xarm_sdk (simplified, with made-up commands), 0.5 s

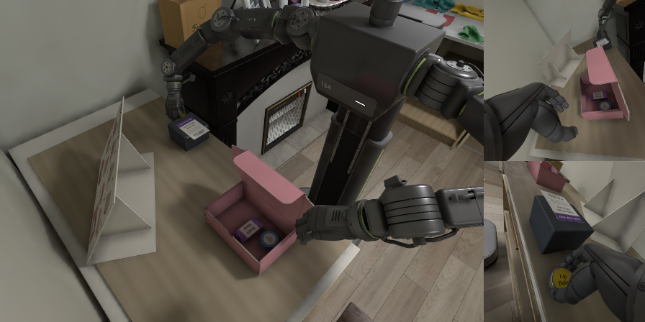R 336 -581 31, -15 10 -98, 77 63 -5, 38, tips 13 13 104, 18 63 105, 3 65 106, -11 59 102, -23 60 92. L 509 212 305, -12 -7 -99, -49 87 -1, 35, tips 12 -15 104, 17 -63 106, 3 -64 106, -11 -64 102, -23 -65 92. Base. Camera 828 316 824, -47 -49 -73, -74 68 2
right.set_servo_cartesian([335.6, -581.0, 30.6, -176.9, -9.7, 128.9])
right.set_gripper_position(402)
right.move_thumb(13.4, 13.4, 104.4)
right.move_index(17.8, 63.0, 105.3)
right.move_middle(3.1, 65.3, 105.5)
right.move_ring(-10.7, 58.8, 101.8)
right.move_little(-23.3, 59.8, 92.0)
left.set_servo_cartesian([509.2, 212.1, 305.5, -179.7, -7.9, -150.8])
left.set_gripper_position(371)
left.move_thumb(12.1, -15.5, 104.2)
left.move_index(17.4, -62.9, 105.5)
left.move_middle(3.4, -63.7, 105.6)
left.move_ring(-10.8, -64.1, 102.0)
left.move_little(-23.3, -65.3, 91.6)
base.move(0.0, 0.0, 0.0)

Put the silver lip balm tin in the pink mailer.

right.set_servo_cartesian([389.9, -562.6, 121.9, -178.2, -10.0, 124.6])
right.set_gripper_position(246)
right.move_thumb(13.4, 29.5, 101.5)
right.move_index(17.6, 55.1, 104.3)
right.move_middle(3.7, 58.8, 104.0)
right.move_ring(-10.5, 57.2, 101.4)
right.move_little(-23.3, 60.0, 92.0)
left.set_servo_cartesian([508.7, 212.1, 305.8, -179.7, -7.9, -150.8])
left.set_gripper_position(378)
left.move_thumb(12.2, -15.3, 104.2)
left.move_middle(3.3, -63.6, 105.5)
left.move_ring(-10.9, -64.0, 102.0)
left.move_little(-23.3, -65.4, 91.6)
base.move(0.0, 0.1, 0.0)
